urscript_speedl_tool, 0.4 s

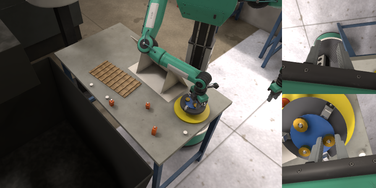R 316 1071 823, 0 100 0, 41 0 -91, 25. L 740 1016 827, 0 100 0, -92 0 -39, 35. Base. Camera 2023, 0 76 65, 100 1 0

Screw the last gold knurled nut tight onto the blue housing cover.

speedl(in_tool([0.000, 0.000, 0.000, 0.00, 0.00, 0.02]), a=5) # right
rq_move(162) # right
speedl(in_tool([0.000, 0.000, 0.000, 0.00, 0.00, 0.00]), a=5) # left
rq_move(173) # left
set_base([0.000, 0.000, 0.000])
